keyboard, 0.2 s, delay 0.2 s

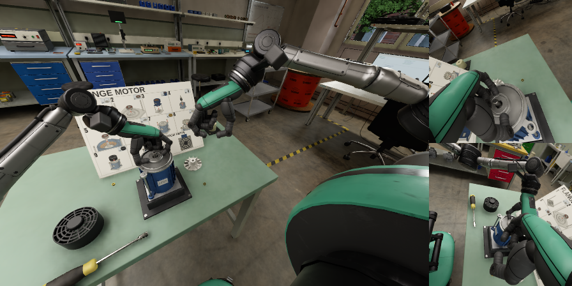R 9 214 280, 2 96 -28, -100 0 -6, 11, tips 17 28 106, 18 65 108, 6 44 74, -10 40 66, -22 39 60. L -153 328 308, 17 97 -17, -74 1 -68, 23, tips 18 -20 106, 17 -72 107, 7 -45 63, -10 -42 56, -22 -42 51. Base. Head -33 32. Camera 492, 5 63 78, 100 -8 0

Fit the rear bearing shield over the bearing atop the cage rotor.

L> d1 f1 x15 index 1 0 -1
